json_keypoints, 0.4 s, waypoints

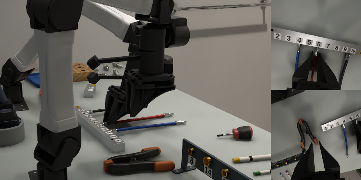R 267 -210 919, -2 0 -100, 8 100 0, 21. L 272 -24 828, -27 -1 -96, -13 99 3, 19. Camera -97 -1124 1278, 36 88 -30, 93 -37 2
{"right": {"points": [268.6, -210.4, 1039.5, 264.9, -230.6, 919.5, 268.2, -189.8, 919.5]}, "left": {"points": [304.3, -22.8, 943.3, 269.9, -4.2, 828.2, 274.9, -43.0, 827.1]}}

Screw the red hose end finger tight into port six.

{"right": {"points": [268.5, -210.2, 1039.5, 264.8, -230.6, 919.5, 268.0, -189.7, 919.5]}, "left": {"points": [304.9, -32.8, 942.0, 270.2, -13.4, 828.3, 272.7, -33.2, 825.9]}}
